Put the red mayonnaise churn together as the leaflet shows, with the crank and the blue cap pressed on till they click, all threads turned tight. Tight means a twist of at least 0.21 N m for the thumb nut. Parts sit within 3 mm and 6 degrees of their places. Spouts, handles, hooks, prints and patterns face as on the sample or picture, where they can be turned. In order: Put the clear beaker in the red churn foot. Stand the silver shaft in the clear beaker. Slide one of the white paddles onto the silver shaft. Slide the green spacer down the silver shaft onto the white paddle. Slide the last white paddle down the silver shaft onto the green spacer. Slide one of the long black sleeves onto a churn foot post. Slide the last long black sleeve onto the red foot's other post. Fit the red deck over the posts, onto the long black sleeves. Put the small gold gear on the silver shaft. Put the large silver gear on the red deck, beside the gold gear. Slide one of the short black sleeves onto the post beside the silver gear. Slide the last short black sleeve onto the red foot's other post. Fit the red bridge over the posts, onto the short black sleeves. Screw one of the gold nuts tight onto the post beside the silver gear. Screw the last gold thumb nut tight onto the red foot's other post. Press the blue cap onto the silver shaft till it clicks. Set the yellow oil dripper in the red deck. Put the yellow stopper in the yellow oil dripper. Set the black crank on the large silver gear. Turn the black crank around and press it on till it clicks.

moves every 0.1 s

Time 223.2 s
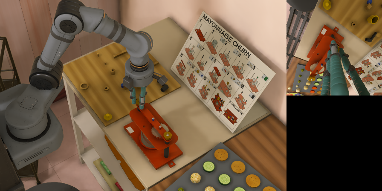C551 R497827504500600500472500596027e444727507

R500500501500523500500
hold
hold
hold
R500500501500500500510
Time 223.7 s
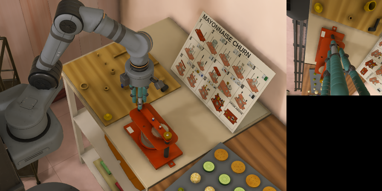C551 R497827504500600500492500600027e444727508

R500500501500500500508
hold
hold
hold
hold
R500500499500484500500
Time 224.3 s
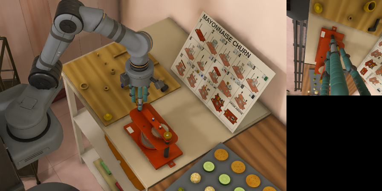C551 R497827504500600500489500599035e444727508

R500500500500467500500
R500500500500456500500
R500500499500450500500
R500500500500446500500
R501500500500446500500
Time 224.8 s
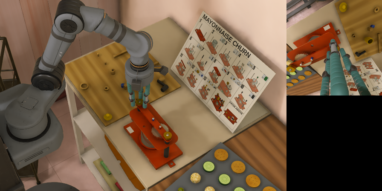C551 R497827504500600500416500555035e444726507

R500500500500446500500
R500500499500446500500
R500500499500446500500e500500501
R500500500500446500500
R499500501500446500500
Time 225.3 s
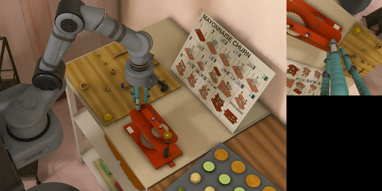C551 R497827504500600499409500458035e445725507

R500500500500446500500
R501501499500446500500
R501500500500446500500
R500500500500446500500
R500500500500446500500
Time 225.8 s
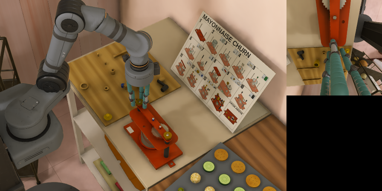C551 R497827504501600499477499403035e445724505

R500500500500446501500
R500500500500446501500
R500500500500446500500
R500500500500445500500
R500500500500446500500
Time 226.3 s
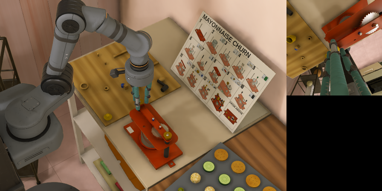C551 R497827504501600499577499436035e446723503

R500500500500446500500
R500500501500446500500
R500500500500446501500
R500500500500446501500
R500500500500447500500e501500497
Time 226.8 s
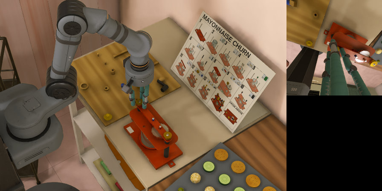C551 R497827504500600500595500531035e447722500

R500500500500453500500
R500500501500461500500
R500500500500477500500
hold
hold
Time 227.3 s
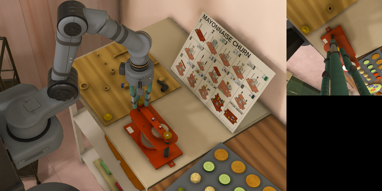C551 R497827504500600500571500571035e447722499

hold
hold
R500500500500500500484
R500500500
hold
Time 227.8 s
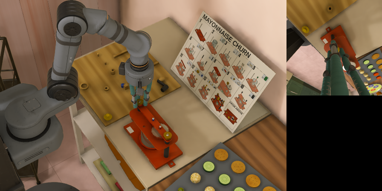C551 R497827504500600500571500570028e447722499

hold
hold
hold
hold
hold
R501500500500516500500
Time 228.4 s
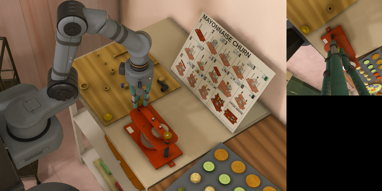C551 R497827504500600500573500569027e447722499

R501500500500533500500
R500500500500544500500
R500500500500550500500
R500500500500554500500
R500500500500554500500
